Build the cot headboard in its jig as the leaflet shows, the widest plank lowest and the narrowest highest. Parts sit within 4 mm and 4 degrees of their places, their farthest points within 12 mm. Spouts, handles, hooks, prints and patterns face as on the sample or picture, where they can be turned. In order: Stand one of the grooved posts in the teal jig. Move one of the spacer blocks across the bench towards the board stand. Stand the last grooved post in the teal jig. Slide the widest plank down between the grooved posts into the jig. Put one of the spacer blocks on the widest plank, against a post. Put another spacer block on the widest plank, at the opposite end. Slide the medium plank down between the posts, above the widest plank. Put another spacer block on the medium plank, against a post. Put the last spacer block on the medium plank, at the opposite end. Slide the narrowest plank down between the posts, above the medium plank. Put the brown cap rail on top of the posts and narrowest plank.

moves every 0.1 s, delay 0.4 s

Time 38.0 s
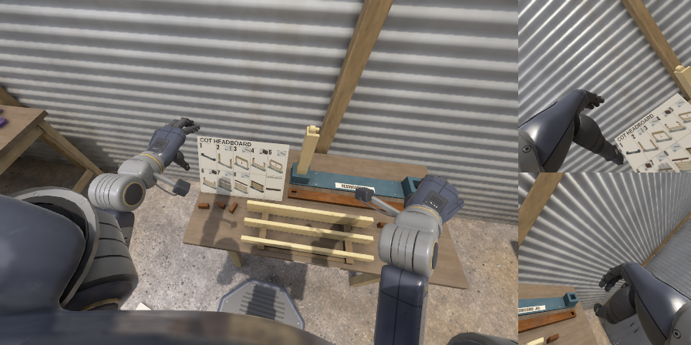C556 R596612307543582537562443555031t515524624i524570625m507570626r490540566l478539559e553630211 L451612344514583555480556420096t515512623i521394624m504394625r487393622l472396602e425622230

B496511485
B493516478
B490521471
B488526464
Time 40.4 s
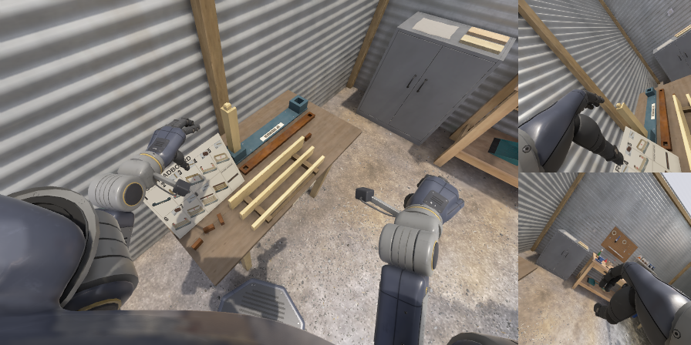C557 R595613307542583537562444555031t515524624i524570625m507570626r490540566l478539559e554630211 L451612344514583554479556420096t515512623i521394624m504394625r487393622l472396602e426622228

B481550431
B482547435
B483543440
B484539445
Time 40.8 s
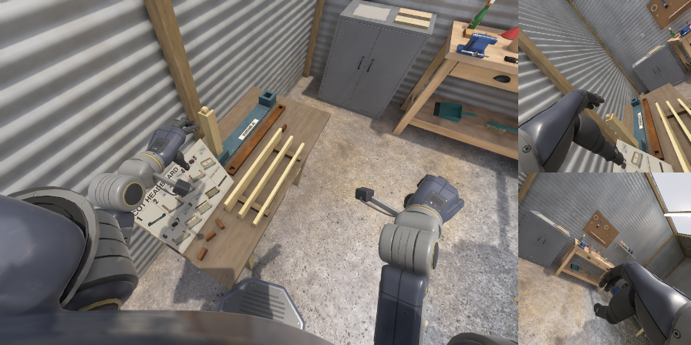C557 R595613307542583537562444555031t515524624i524570625m507570626r490540566l478539559e550630209 L451612344514583554479556420096t515512623i521394624m504394625r487393622l472396602e423622229

B486536450
B487532456
B489527462
B490523468
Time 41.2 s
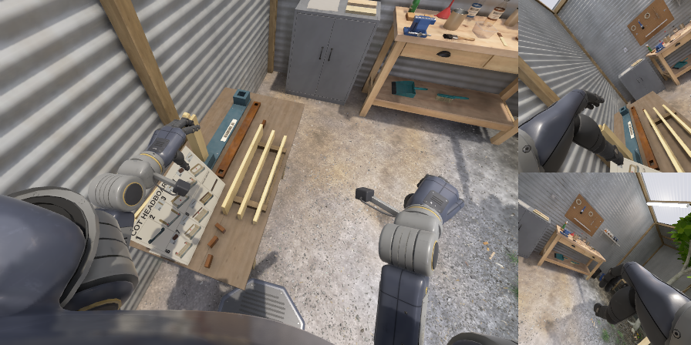C557 R596613307543583537562444555031t515524624i524570625m507570626r490540566l478539559e553630210 L451612344514583554480556420096t515512623i521394624m504394625r487393622l472396602e426622228

B492518474
B494513481
L502499499 B496509488
B498504495
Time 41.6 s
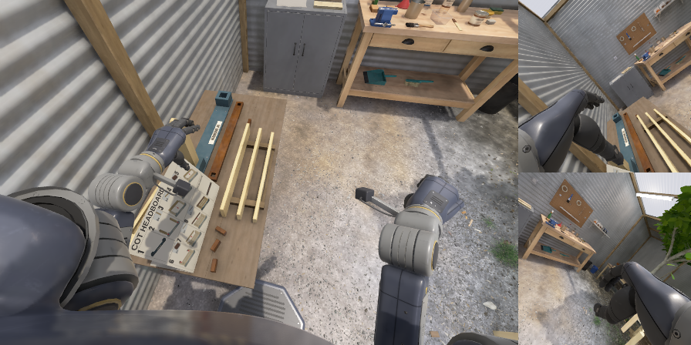C557 R596613307543583537562443555031t515524624i524570625m507570626r490540566l478539559e551630209 L451612344514583554480556420096t515512623i521394624m504394625r487393622l472396602e424622229

B499506497
B499515494
B498528489
B496539485
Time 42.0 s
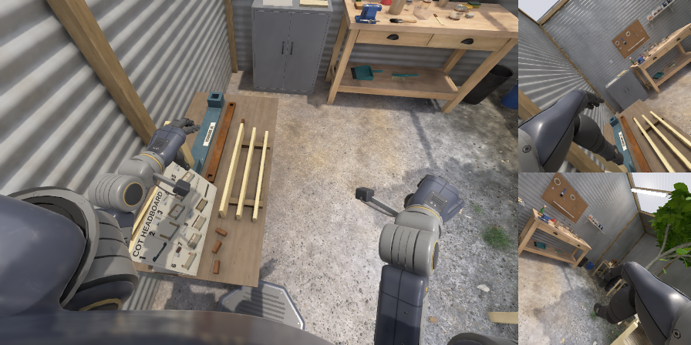C557 R596613307543583537562444555031t515524624i524570625m507570626r490540566l478539559e551630209 L451612344514583554479556420096t515512623i521394624m504394625r487393622l472396602e423622229

B495548482
B495553480
B495556479
B495555479
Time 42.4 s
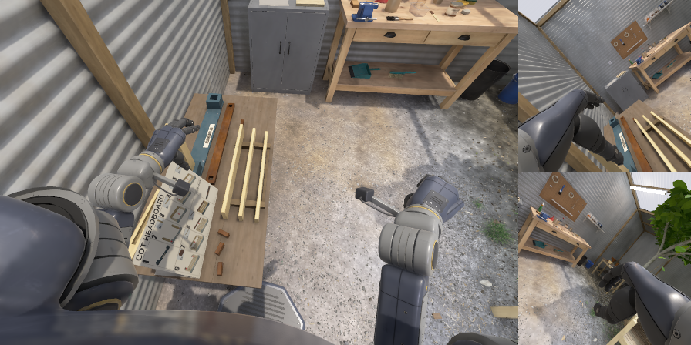C557 R594613307542583537562444555031t515524624i524570625m507570626r490540566l478539559e547630209 L449612344513583555479556420096t515512623i521394624m504394625r487393622l472396602e420621229

B496551480
B496544483
B497536486
B498525490
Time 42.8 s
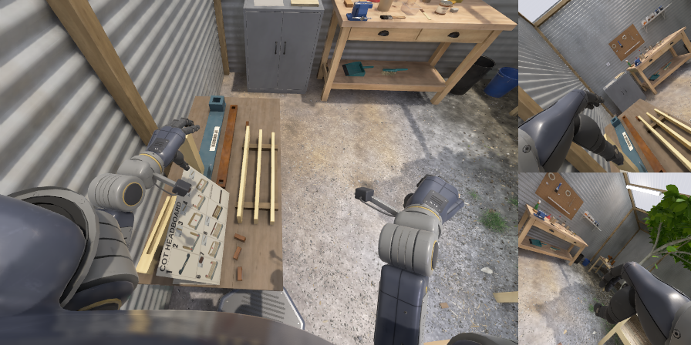C557 R596612307543583537562444555031t515524624i524570625m507570626r490540566l478539559e551630209 L451613344514583554480556420096t515512623i521394624m504394625r487393622l472396602e424622229

B499513495
hold
hold
hold
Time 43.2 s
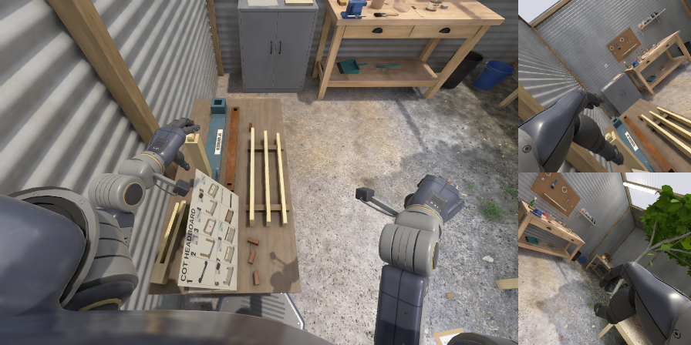C557 R596612307543582537562443555031t515524624i524570625m507570626r490540566l478539559e553630208 L451613344514583554480556420096t515512623i521394624m504394625r487393622l472396602e426622228

hold
hold
hold
hold
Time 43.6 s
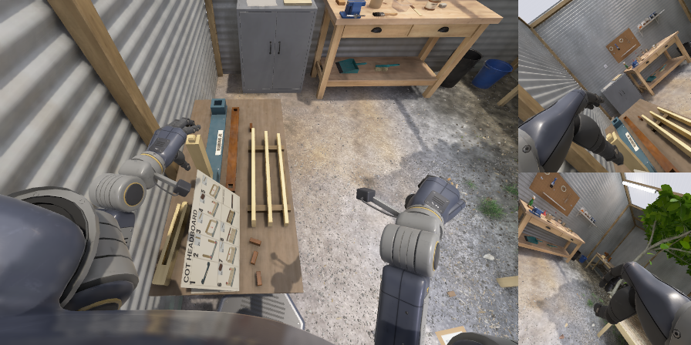C557 R595613307542583537562444555031t515524624i524570625m507570626r490540566l478539559e549630209 L451612344514583555479556420096t515512623i521394624m504394625r487393622l472396602e422622229

hold
hold
L501499497497497501500t500495501i500504501m500505500r500505500l500503502
L499500495494493502500t500489501i500512501m500512500r500512500l500509505
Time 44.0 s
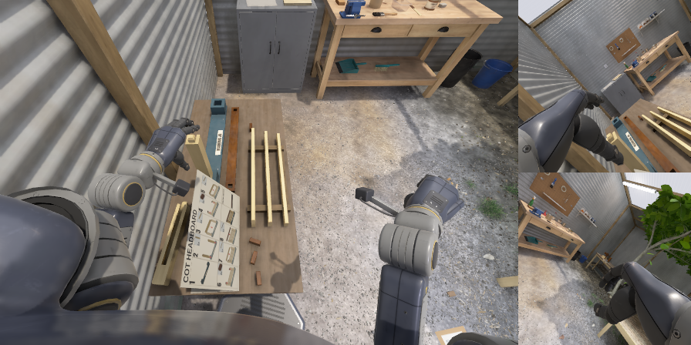C557 R595613307543583537562444555031t515524624i524570625m507570626r490540566l478539559e550630208 L451612344514583554480556420096t515512623i521394624m504394625r487393622l472396602e423622229

L497501494491490502500t500488501i500513501m500512500r500512500
L496501493489488503500t500494500i500506500m500510500r500510500l501508504
L496500492488487503500t500495500i500504500l501503501
L495500492487486503500t500494500m500501500l500503501
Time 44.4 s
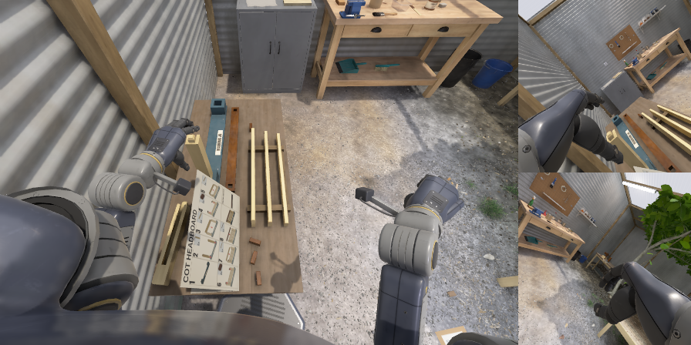C557 R595613307542583537562444555031t515524624i524570625m507570626r490540566l478539559e550630209 L450612343511584552482553418096t515509624i521397625m504397625r488397622l472397603e424622230

L496501492487486503500t500480500i500510500m500504500
L497502491487487503500t500495500i500501500m500502500
L496503490487487504500t500505500i500498500m500501500
L495503491487487504500m500499500
